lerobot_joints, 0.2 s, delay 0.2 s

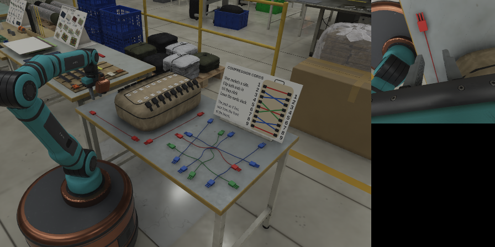R joints -57 -29 133 -1 76 122, 221 246 125, 1 -1 -100, 90 43 0, 35. Camera 107 -1217 884, 34 76 -56, 91 -41 0
{"j1.pos": -57.4, "j2.pos": -28.8, "j3.pos": 133.4, "j4.pos": -0.7, "j5.pos": 75.7, "j6.pos": 122.2, "grip.pos": 31}

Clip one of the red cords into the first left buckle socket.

{"j1.pos": -64.9, "j2.pos": -26.2, "j3.pos": 139.5, "j4.pos": -0.1, "j5.pos": 67.0, "j6.pos": 129.9, "grip.pos": 31}
